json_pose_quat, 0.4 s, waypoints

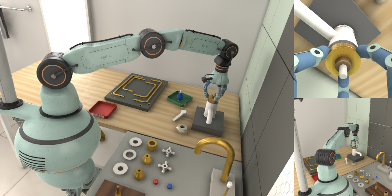R 332 -617 154, -1 1 -100, 98 19 -1, 45, tips 0 -30 146, 27 15 147, -26 16 146. Base. Camera -609 -526 696, 81 22 -54, 29 -96 4
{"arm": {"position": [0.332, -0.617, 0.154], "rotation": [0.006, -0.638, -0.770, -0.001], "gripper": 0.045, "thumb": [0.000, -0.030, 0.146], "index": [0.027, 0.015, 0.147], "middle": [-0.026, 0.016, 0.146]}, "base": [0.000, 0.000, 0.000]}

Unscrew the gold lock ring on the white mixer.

{"arm": {"position": [0.332, -0.617, 0.157], "rotation": [0.002, -0.240, -0.971, 0.001], "gripper": 0.030, "thumb": [0.000, -0.013, 0.140], "index": [0.005, 0.002, 0.136], "middle": [-0.004, 0.004, 0.136]}}
